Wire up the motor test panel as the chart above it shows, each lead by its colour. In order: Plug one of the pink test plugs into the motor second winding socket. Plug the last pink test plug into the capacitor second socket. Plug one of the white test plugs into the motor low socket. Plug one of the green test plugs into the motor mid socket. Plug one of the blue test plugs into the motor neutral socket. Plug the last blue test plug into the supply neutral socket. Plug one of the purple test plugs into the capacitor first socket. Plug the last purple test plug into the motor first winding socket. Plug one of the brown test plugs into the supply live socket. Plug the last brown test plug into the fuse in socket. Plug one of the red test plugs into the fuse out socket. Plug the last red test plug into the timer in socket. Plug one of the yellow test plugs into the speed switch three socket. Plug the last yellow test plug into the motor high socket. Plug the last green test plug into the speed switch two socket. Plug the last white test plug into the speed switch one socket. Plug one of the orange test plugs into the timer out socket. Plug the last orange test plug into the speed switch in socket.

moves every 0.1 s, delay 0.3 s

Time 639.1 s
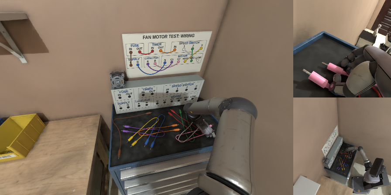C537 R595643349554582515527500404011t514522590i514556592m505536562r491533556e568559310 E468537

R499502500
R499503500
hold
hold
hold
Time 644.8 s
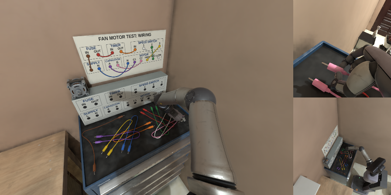C538 R554634369548582531554500416003t514528590i515547592m505538552r492536547e542557319 E468537

R468499505500493500500 B501501476
R468499505500494500500 B501500477
R469499504500494500500 B501500477
R470499503500494500500 B501501478
R470499503500494500500 B501501479
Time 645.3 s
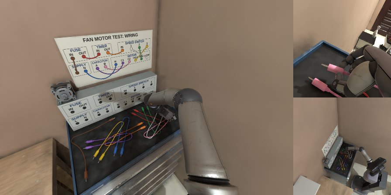C538 R541634373544582535562500422003t513527590i515547592m505538552r492537547e533558321 E468537

R471498501501494500500 B501501479
R473498501501495500500 B501501480
R475499501500495500500 B501501482
R476499501500496500500 B501500483
R477499500500496500500 B501500484
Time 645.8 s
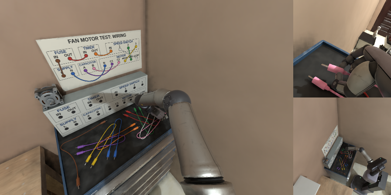C538 R527634375541582539569500428003t513527590i515547592m505538552r492537547e524560321 E468537

R479499500500496500500 B501501485
R481499499500496500500 B501501486
R482499499500496500500 B501500488
R485499499 B500500489
R487499499501497500500 B500500491
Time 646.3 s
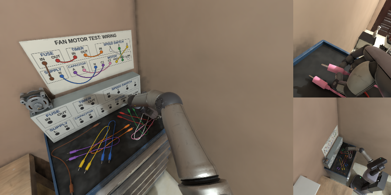C538 R518634376539582541573500432003t513527590i515547592m505538552r492537547e518562320 E468537

R489499498 B500501492
R490498498500498500500 B501501494
R492499499 B500500496
R495499499 B500500497
hold
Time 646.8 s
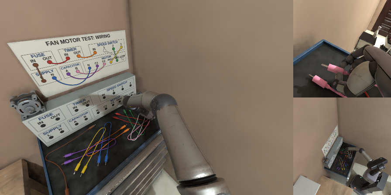C538 R512634376537582543576500435003t513527590i515547592m505538552r492537547e515563320 E468537

hold
hold
E505500
E526500
E557501
